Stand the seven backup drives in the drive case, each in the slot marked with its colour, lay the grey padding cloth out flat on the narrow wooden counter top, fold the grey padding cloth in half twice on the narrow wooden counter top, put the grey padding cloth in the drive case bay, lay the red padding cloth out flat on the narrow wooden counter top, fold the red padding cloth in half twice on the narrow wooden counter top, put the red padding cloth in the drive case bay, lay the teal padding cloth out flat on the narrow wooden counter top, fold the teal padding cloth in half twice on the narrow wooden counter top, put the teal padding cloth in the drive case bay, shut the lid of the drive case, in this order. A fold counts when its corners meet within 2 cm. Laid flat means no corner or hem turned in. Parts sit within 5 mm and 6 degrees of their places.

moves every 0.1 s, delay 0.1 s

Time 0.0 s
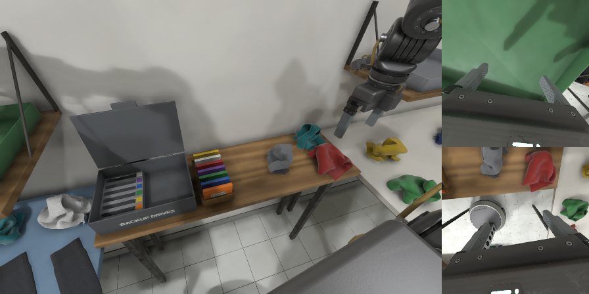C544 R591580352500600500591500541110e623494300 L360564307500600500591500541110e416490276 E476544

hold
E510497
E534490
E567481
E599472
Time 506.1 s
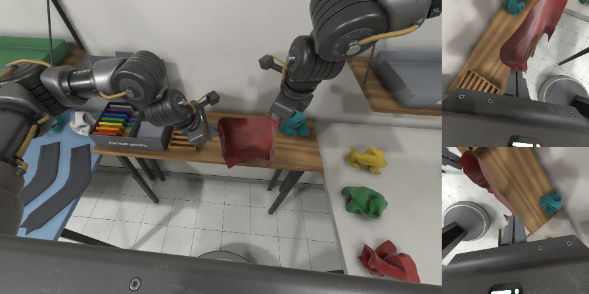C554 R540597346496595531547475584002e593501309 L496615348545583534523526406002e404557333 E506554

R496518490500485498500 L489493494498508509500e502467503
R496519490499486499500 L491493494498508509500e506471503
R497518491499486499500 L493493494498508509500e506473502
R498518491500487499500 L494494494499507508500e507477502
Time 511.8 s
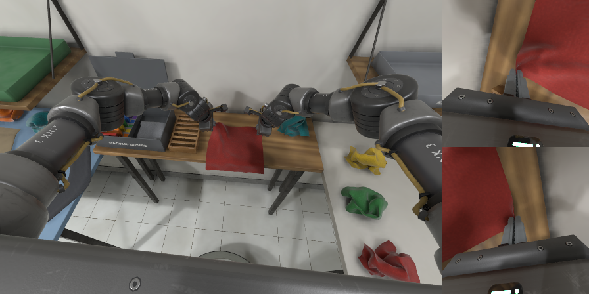C554 R544662395492588547515454588002e582566323 L493662401523586544501546411002e432574335 E506554

R501504516 L502503516
R501504516 L501504516
R501503516 L501504515
R502504516 L502504515
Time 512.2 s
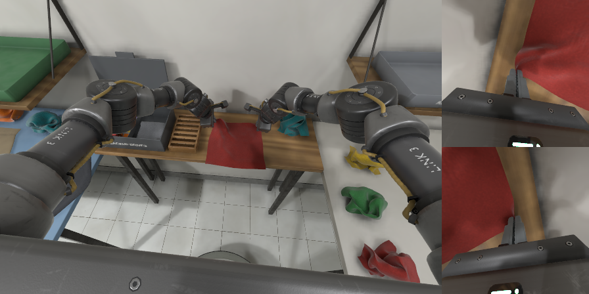C554 R544664402492588547515454588002e576570323 L493663407524586544501546411002e440576335 E506554

R502504515 L502504515
R501503514 L501504514
R501503511 L501502511
R501501508 L501501507
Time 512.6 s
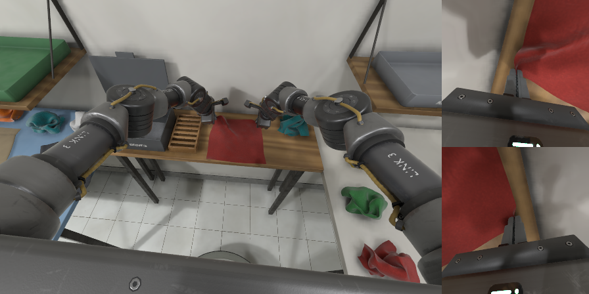C554 R545666408492588547515454588002e566575322 L494665413524586544501546411002e450578333 E506554

L500501504
R500500501
hold
hold
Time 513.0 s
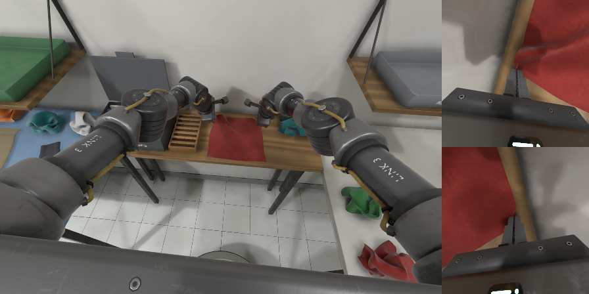C554 R545666410492588548515454587002e561578321 L494666416523586545501546411002e456580332 E506554

L500499500
hold
hold
hold
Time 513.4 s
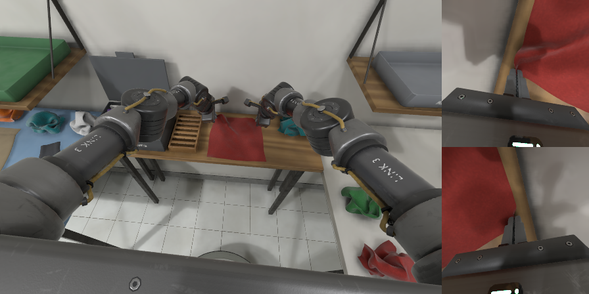C554 R545666410492588548515454587002e561578321 L494666415523586545501546411002e456580332 E506554

L499500500
L498500500
L496500501
R501500500 L494500501
L493500501
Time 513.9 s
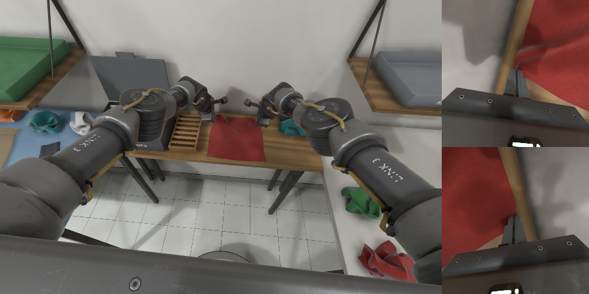C554 R545666410492588548515454587002e561578321 L493666416523586545501546411002e454580332 E506554

R501500500 L494500501
L495500501
L497500501
hold
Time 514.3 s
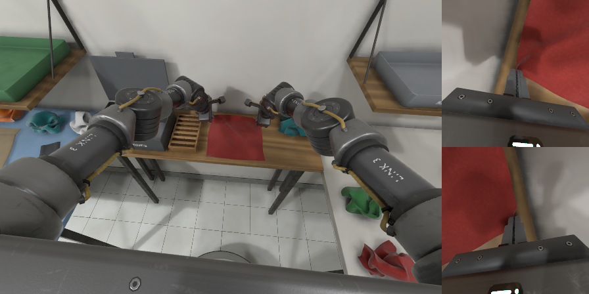C554 R546666410492588548515454587002e561578321 L491666416523586545501546411002e453579333 E506554

hold
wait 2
R500500500500500500510 L500499500500500500510
R500500500500500500507 L500499500500500500507
hold
